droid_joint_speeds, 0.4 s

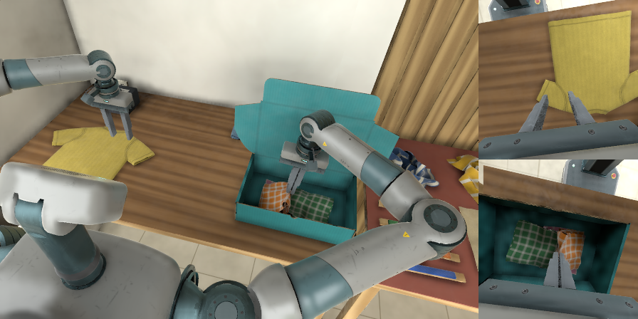R joints 106 59 -96 111 -76 89 -128, 546 -317 79, 0 11 -99, 0 99 11, 2. L joints 120 45 -114 100 110 -84 49, 605 287 112, 0 0 -100, 1 100 0, 51. Torso joints 529. Base. Camera -125 -287 840, 70 15 -70, 24 -97 3

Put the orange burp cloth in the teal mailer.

[-0.16, 0.19, 0.05, -0.10, 0.13, -0.20, -0.30, 0.97, 0.00, 0.00, 0.00, 0.00, 0.00, 0.00, 0.00, 0.60, 0.000, 0.000, 0.000, 0.000]
